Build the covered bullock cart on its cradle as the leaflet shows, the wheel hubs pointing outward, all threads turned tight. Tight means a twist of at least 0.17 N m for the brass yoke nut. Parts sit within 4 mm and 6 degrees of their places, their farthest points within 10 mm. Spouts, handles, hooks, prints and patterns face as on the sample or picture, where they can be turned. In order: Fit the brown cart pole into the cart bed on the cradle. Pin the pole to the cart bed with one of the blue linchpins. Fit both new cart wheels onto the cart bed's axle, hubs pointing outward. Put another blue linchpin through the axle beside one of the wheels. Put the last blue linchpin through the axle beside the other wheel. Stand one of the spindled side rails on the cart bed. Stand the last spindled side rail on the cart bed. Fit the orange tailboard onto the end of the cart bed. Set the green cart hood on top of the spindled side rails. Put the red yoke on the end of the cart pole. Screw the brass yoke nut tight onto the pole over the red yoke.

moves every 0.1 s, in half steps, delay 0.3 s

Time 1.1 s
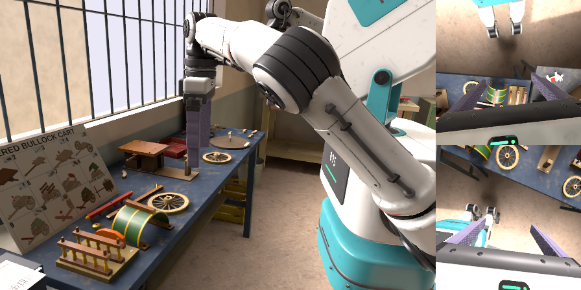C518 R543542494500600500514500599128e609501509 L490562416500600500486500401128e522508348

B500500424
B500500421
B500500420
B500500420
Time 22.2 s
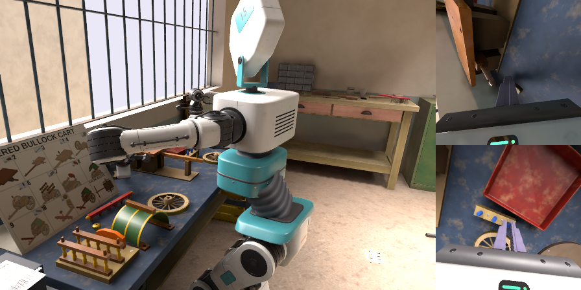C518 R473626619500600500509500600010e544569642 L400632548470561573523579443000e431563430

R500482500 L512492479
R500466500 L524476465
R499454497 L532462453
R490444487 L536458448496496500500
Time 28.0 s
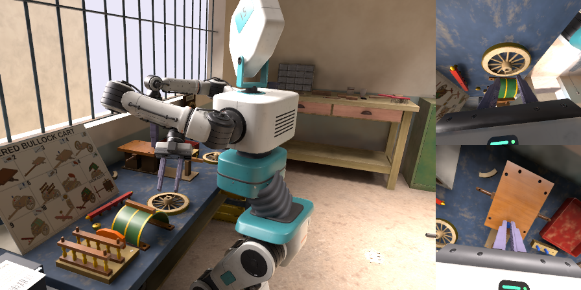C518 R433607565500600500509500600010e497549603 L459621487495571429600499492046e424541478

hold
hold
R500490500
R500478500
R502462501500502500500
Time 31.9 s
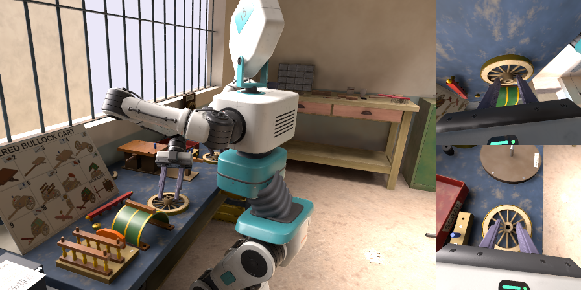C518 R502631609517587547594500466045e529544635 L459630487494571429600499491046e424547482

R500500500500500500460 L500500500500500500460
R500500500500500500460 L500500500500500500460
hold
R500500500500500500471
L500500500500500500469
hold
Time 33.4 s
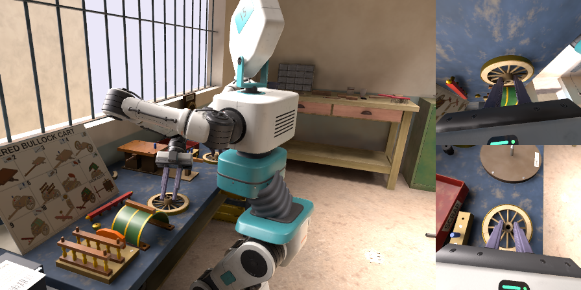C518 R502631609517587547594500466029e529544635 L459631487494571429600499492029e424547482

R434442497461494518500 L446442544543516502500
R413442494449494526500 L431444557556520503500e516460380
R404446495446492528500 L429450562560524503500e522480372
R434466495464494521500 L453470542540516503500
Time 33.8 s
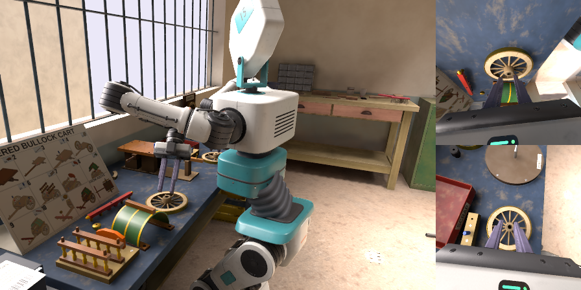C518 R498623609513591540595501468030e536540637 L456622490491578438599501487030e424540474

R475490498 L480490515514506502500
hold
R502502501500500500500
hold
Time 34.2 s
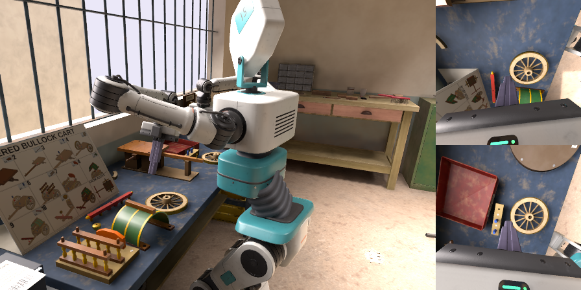C518 R480612608495600507595507471000e548542642 L443612501484595474596510476000e428535450

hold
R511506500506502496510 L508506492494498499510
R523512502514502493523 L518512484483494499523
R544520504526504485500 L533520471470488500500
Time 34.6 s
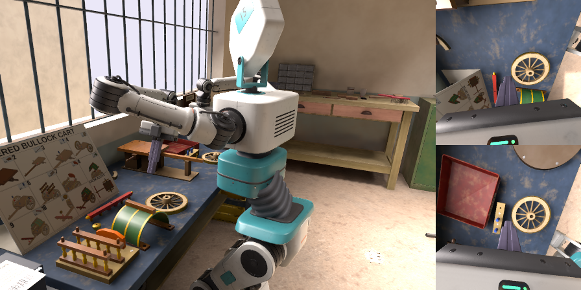C518 R480612608494600506595507471000e549542642 L442612502483595475596511475000e428535449

R563528506537506481540 L546526459457482498540
R569532507542506479500 L553528454451480498500
R567528506542506479506 L553526456452482499512
R551520503531506483500 L541520468466486498500
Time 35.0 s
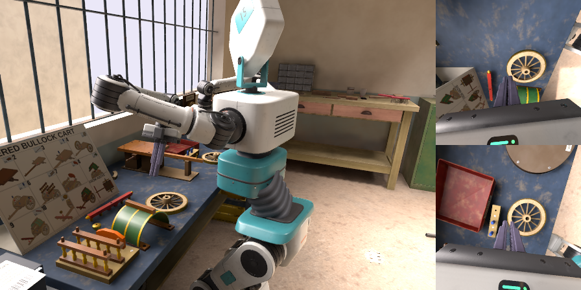C518 R485615608500599517595505470019e546541641 L446614498485591462597507478012e427535457

R532512501520504489500 L524512480478492499500e501514542
R514506502 L513506490489496500500e500506520
Le498502504
R500500500 L500500500
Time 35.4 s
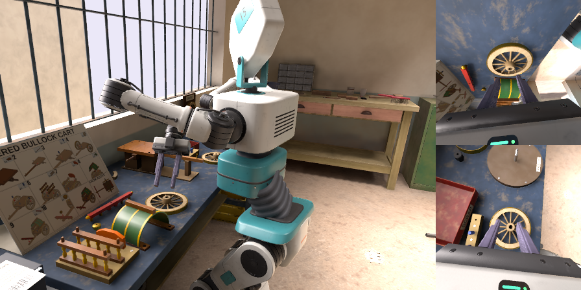C518 R499620609514589544594501467046e534539636 L456620489492574433599501490046e425540477

hold
R500502500501500498500 L500502500
R501516498 L500516500501500498500
R501530498 L500530500
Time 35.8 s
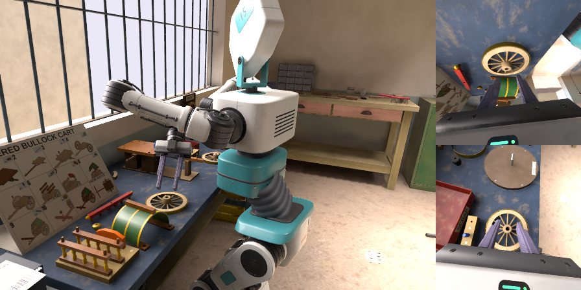C518 R501621609517587547594500466046e532539635 L458620488494570429600501492046e425540479

R501532498 L499534502501500498500
R501528498 L499530502
R500524500e493506497 L500526500
R500520500 L500520500
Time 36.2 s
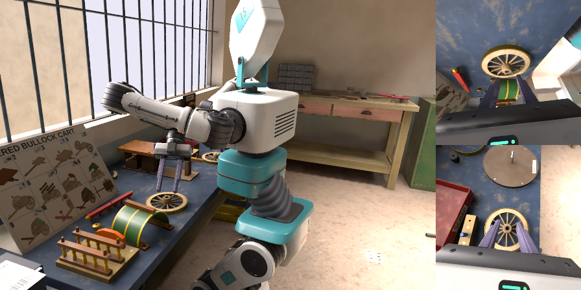C518 R501624609517586547594500466046e531541635 L458624488494571429600500492046e424543480

R500514500 L500514500
R500510500 L500510500
hold
hold
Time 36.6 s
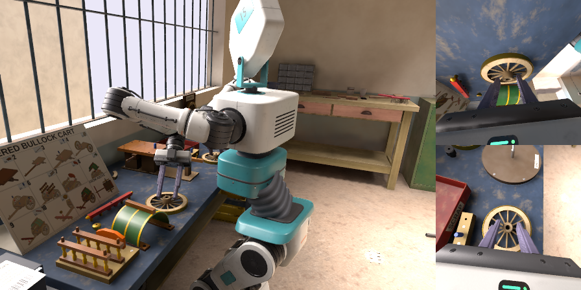C518 R501630609517586547594500466046e529543634 L458629488495571430600499492046e424546481

R500500500500500500460 L500500500500500500460
R500500500500500500460 L500500500500500500460
R500500500500500500460 L500500500500500500460
hold
R500500500500500500471 L500500500500500500470
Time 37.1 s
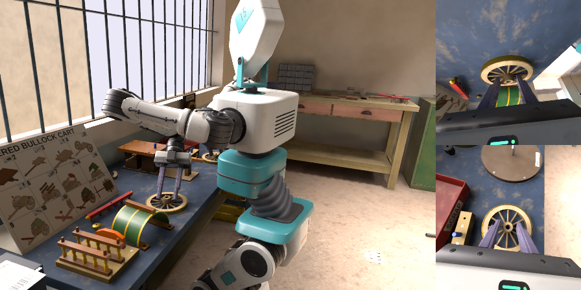C518 R501631609517586547594500466046e529544634 L458631488495571430600499492046e424547482

hold
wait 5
R500488500 L500486500
R498474499497498501500 L497472503502500501500
R481458498489498506500 L484456512514504502500e506456468
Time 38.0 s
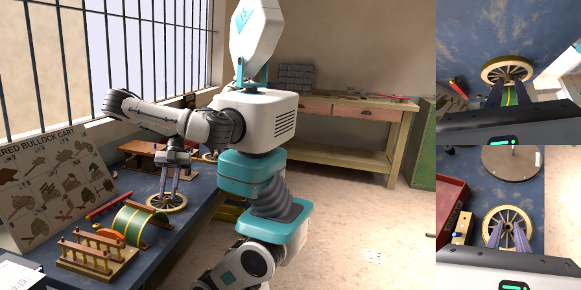C518 R501631609517586547594500466029e529544634 L458631488495571430600499491029e424547482

R461446498478498510500 L466444527528510501500
R434440495463496519500 L448440543543518502500
R413440494451492526500 L434444556556522503500
R404444495445490530500 L429448562560524503500
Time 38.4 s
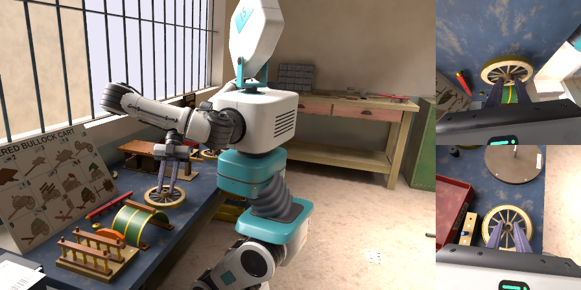C518 R498625609514590542594500467029e532542636 L455624490492576436599501489029e424542478

R402446494443492529500 L428454564562524503500
R402450494443492529500 L428462564562524503500
R400452493445492530500 L430470565562524503500e535542386
R402466494447492531500 L430474565562524503500e540552395
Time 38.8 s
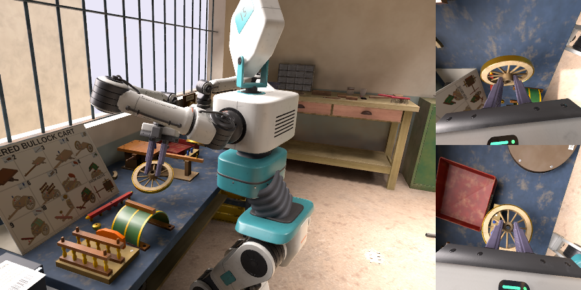C518 R479612607495600506595507471029e546542641 L441612502484595474596510475029e427535453

R405484493445492530500 L432476564562524503500e543558408
R405502493444492532500 L432486564562524503500
R405514497444492532500 L435496563563524502500
R409524499448492529500 L437510562563524502500
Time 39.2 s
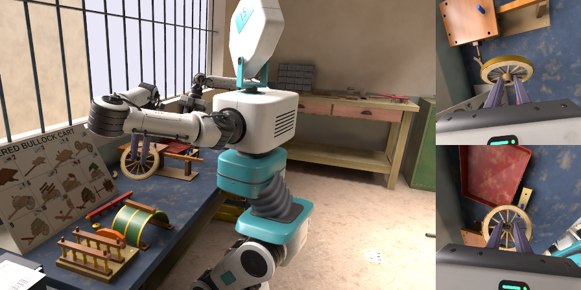C518 R458603606475590464595515472029e549550643 L426605517482595524591526466029e434544428

R416532498451494526500 L442522557560522503500
R443538496466496518500 L456534540545514502500
R475542498484498511500 L472542523525506502500
R493536497496500505500 L491544511511502500500
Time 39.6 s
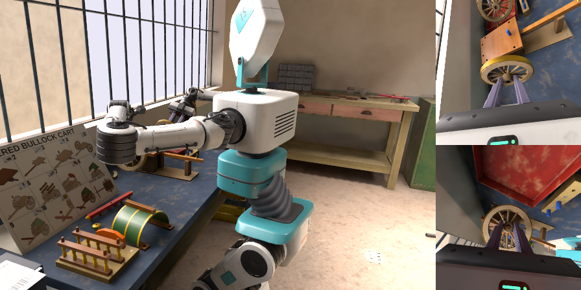C518 R438606605462560430592524470029e540566642 L412605530488574566584543466029e443556415

R499534497 L500538504
R501526498 L504528502
R501516498 L504518502
R501506498 L502510501
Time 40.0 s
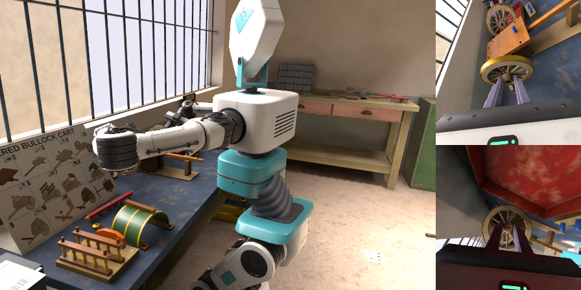C518 R432615605459548423591526468029e533577637 L406614534491561579581550470029e443560414

hold
hold
hold
R499500497 L503498503500502500500
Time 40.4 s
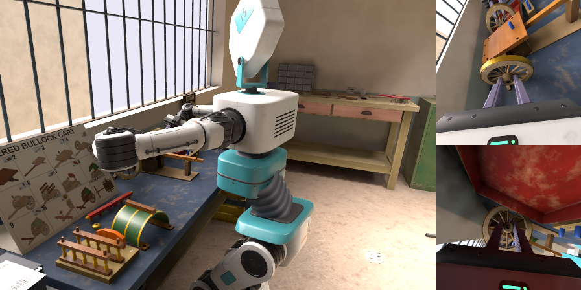C518 R432618604459549423591526468029e532578636 L407618535491561579581550470029e443561414

R497500492e500494500 L505500509
R497500483 L505500513
R493500477 L507500518
R489500471 L512500527
R488500464 L514498537
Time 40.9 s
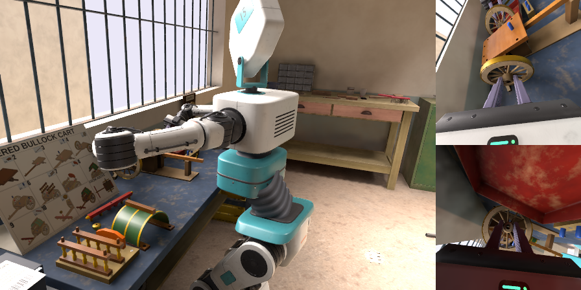C518 R432618603459549423591526468029e532578636 L407618536492561578581550470029e442560415

R488500464 L513498539e479488528
R488500468 L513500534e480488526
R493500477 L510498526e486494518
R496500485 L508500517e491496516
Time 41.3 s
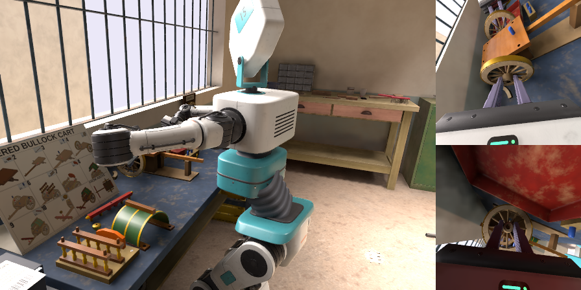C518 R429618596459549423591526468029e531578636 L410618542492561578581550470029e439560419

R499500493
hold
L501498503
hold
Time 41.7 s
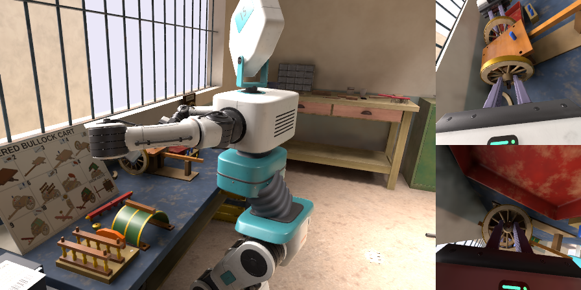C518 R428618592459549423591526468029e530578635 L411618547491561578581550470029e435558424

R499500497500500500515 L501500503500500500515
hold
hold
hold
hold
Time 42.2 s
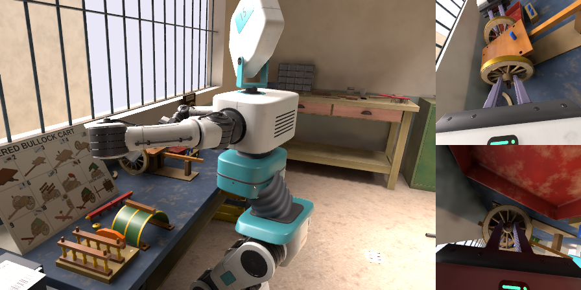C518 R428618592459549423591526468029e530579635 L411618547491562578581550470030e435558424

hold
hold
hold
R504496506 L501494494
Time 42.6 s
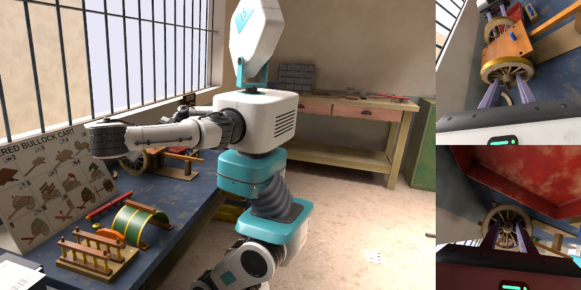C518 R428618592459549423591526468044e530579635 L411618548491562578581550470044e435558424

R507492514 L502488486
R515484526 L503478473
R521478536 L504470462
R537474540506500496500 L508450468
R555472538514500493500 L513432486496502498500
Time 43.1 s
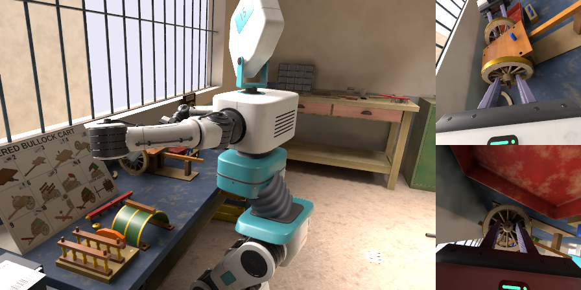C518 R428617593459549423591526468044e531578636 L412616546491562578581550470044e436558422

R579470533524500486500 L524416511490502498500
R598468530530500483500e576436531 L534412532486502496500
R610466529535500481500e583430526 L551444558480502496500
R612468528538500479500 L568482578475504493500
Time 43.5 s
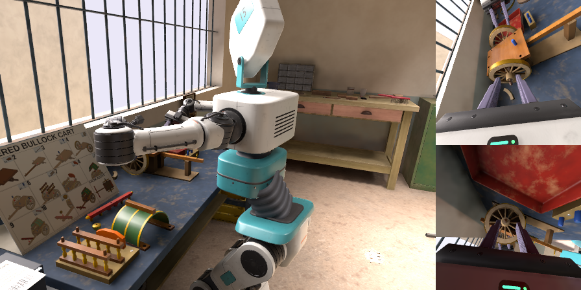C518 R436612601460553426591526469044e538574640 L413606540492562578581549469044e441557416

R612468528536498479500 L577508589471504491500e447430630
R613466531536498479500 L577516589470504493500e461428642
R615464531536498479500 L577518587470504493500e476438651
R613464531536500479500 L579518588471504491500e491454658
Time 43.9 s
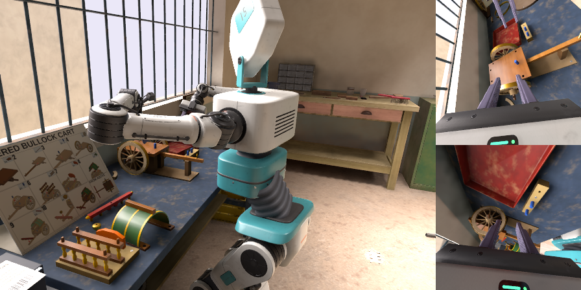C518 R459605608468575443594521474044e556560645 L424594552496573568582541461044e432547431

R608466528536500479500 L579520588471504491500e506464658
R598468526531498479500 L577524587471504491494e521478656
R572474521523498484500 L574536581472504494500
R544484513515498491500 L569550577475504493486
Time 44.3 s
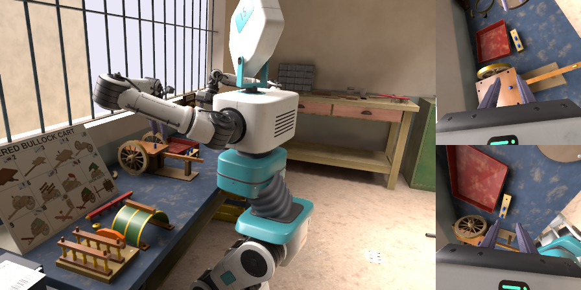C518 R484597614480592465597513478044e570552645 L441597571502587549583526451044e426533464

R522492505507500494500 L561560569478504495500
R506498501502500496500 L555564559482502496500
R500500500 L540552544486502496500
L525534528493502497500
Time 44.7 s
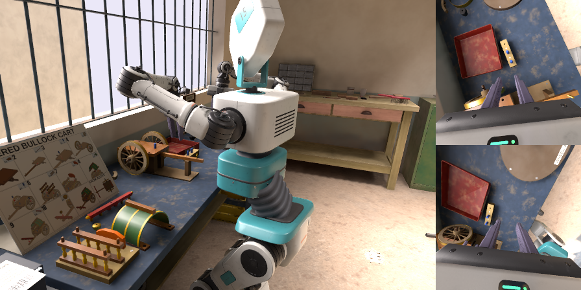C518 R500592619490598483598507480044e577548644 L456605589509595529583509445030e433532497

L510516513498500499500
L501504503500500500497
hold
hold
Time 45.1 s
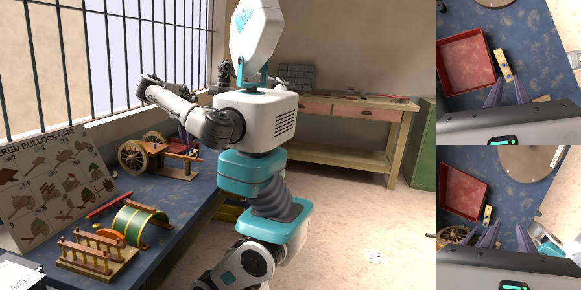C518 R501591619491598484598506480044e577548644 L466616599512598517582500443030e440539514

hold
hold
hold
L500512500
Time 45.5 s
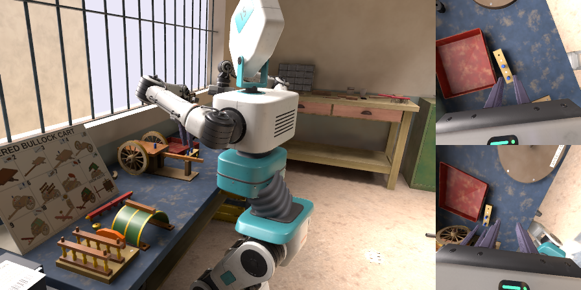C518 R500591619491598484598506481044e577548644 L466617599512598517582500443027e441540515

L499526502501500503500
L502532501
L502526501
L500522500
L500518500
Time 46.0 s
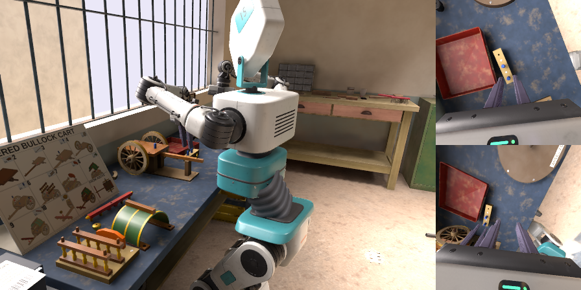C518 R500591619491598484598506481044e577548644 L466619599512598517582500443027e440541515

L500512500
L500506500
hold
hold
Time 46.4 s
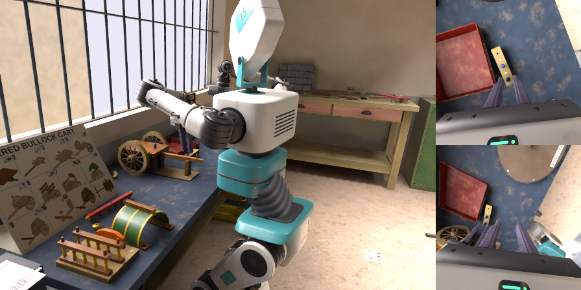C518 R500591619491598484598506481044e577548644 L466624599511598517582501443027e440543516

L500500500500500500473
hold
hold
hold
hold
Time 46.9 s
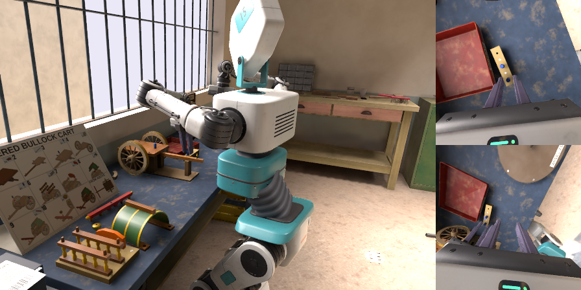C518 R500591619491598484598506481044e577548644 L466625599511598517582501443027e440544516

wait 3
L500492500
L500484500
L500470500
L498458499
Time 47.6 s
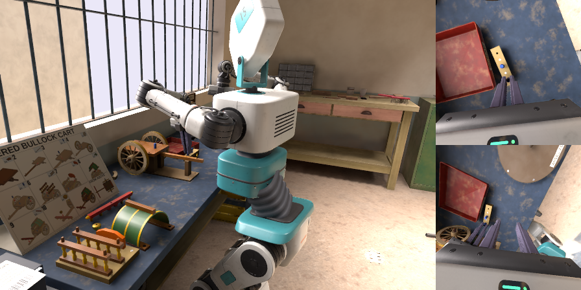C518 R500591619491598484598506481044e577548644 L466625599511598517582501443010e440544516

L491448491
L481442483
L464438462e484464458
L446434445e475462438
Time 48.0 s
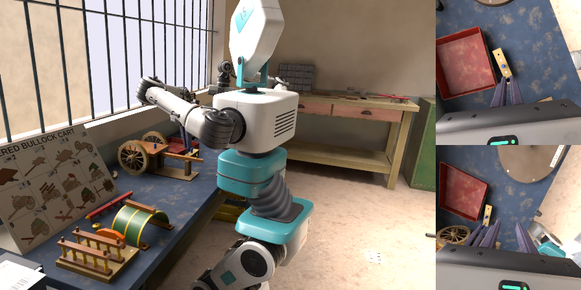C518 R500591619491598484598506481044e577548644 L466618599511598518582501443010e440541515

L435434434
L432436431498500499500
L430442427
L426446425
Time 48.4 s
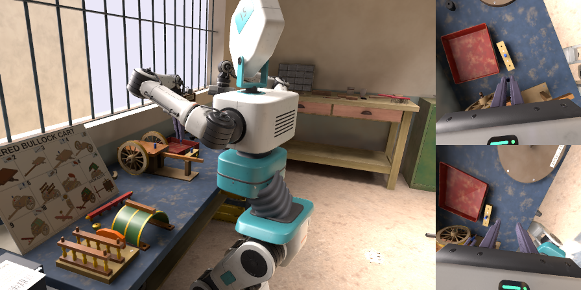C518 R500591619491598483598506481044e577548644 L456604590511598518582501443010e437533506

L425454423
L423460422
L422466419e490496428
L420472419e493496431
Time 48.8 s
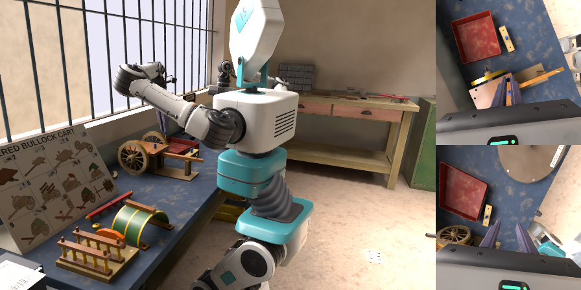C518 R500591619491598483598506481044e577548644 L441591574512598518582501443010e431530489

L420478419
L423492422
L436534437
L454574456
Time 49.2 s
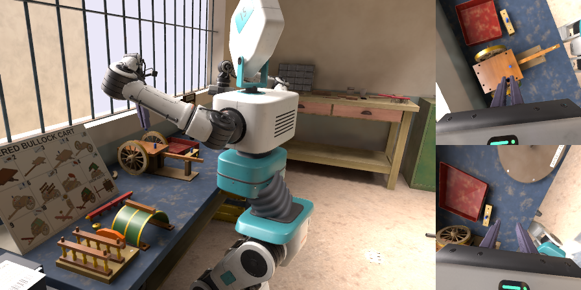C518 R500591619491598483598506481044e577548644 L424584556512598518582501443010e428529472

L475584473
L490572489
L497550497
L500530500e499506497
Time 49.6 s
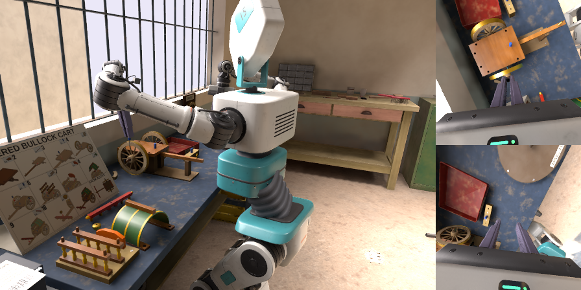C518 R500591619491598484598506481044e577548644 L411594544512598517582500443010e426535461

L500512500
L499502502
hold
L500500500
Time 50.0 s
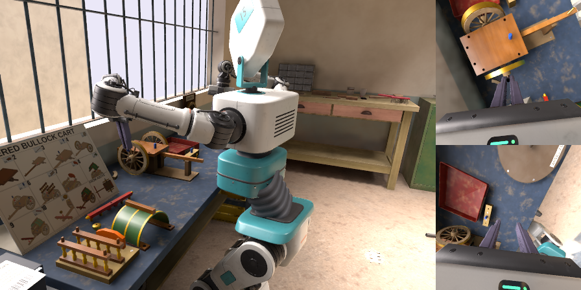C518 R500592619491598484598506481044e577548644 L411603543512598517582500443010e425540459

R498502499
R489510495502498501500
R477520492503498497495
R454538486506496496500
R433554479511494496490
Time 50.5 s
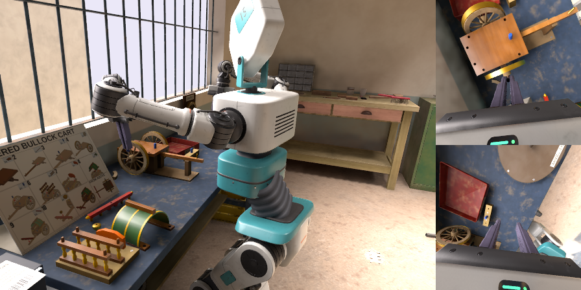C518 R500592619491598484598506481044e577548644 L411603543512598517582500443010e425540459

R422564474513492495500
R417568474513492495495
R419566475513492495500e400500484
R425560476512492497500
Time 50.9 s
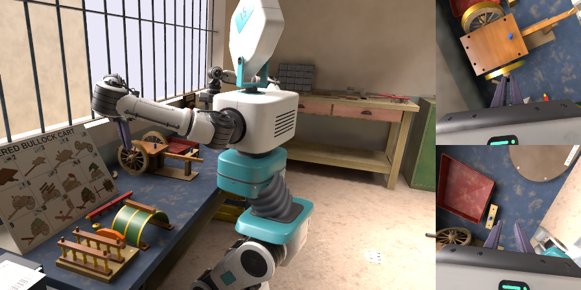C518 R489601615495599489599504485034e565548645 L411603543511598517582500443010e425540459

R445544482510494498500
R465528489
R484512497502500501500
hold
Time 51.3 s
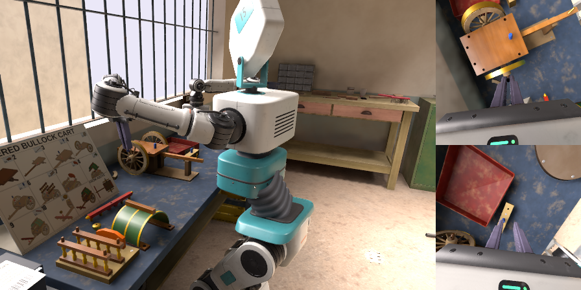C518 R472615610500600498600500491029e543548642 L411603543511598517582500443010e425540459

hold
hold
R502512501
R502526501
R502530501
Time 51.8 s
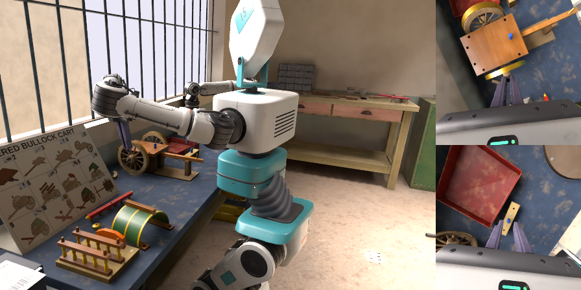C518 R469617609500600500600500491029e538549640 L411603543512598517582500443010e425540459

R502526501
R502522501
R500518500
R500512500
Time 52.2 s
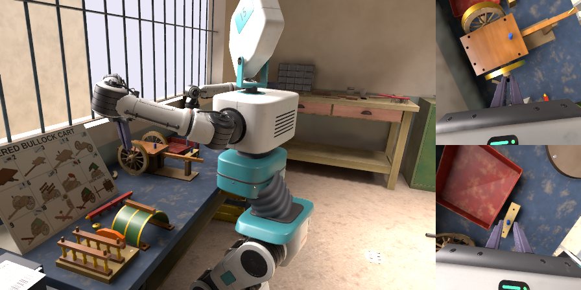C518 R469622609500600500600500491029e538551640 L411603543512598517582500443010e425540459

R500506500
hold
R500502500500500500471
hold
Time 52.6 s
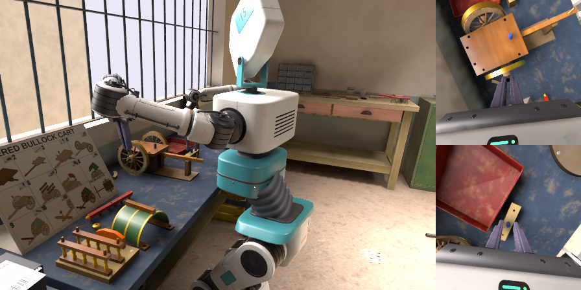C518 R470626609500600500600500491029e538553641 L411603543512598517582500443010e425540459

R500500500
hold
hold
hold
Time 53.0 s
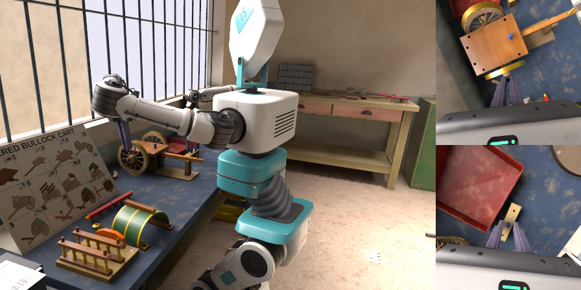C518 R470626609500600500600500491029e538553641 L411603543512598517582500443010e425540459

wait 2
R500492500
R500482500
R500466500
R496452498
